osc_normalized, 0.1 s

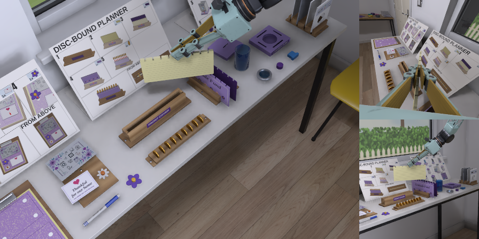R 1099 81 263, 49 64 -59, 79 -61 0, 7. Camera 374 698 1186, 46 -37 -80, -69 -72 -6

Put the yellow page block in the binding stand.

[0.012, 0.084, -0.029, 0.001, 0.000, 0.108, 1.00]
